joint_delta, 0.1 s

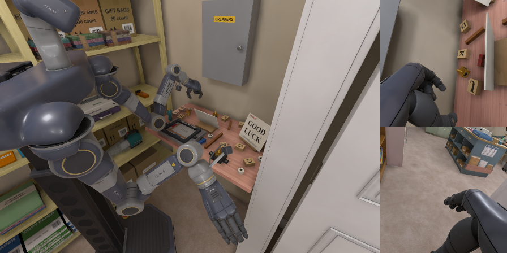R joints -29 18 29 113 -49 -95 66, 462 -319 133, 33 -9 -94, 14 -98 14, 96, tips 15 -12 123, 21 106 124, 4 106 125, -13 107 122, -28 104 102. L joints 17 38 19 99 3 -95 -54, 514 436 178, 9 36 -93, -98 21 -1, 27, tips 16 -17 124, 15 -76 126, 6 -44 74, -10 -40 66, -22 -39 60. Torso joints 597. Base. Camera 304 -566 672, 14 80 -58, 98 -19 -4

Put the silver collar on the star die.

L551537513440482520493501t500500500i500500500m500500499r500499499l500500500 B500500500
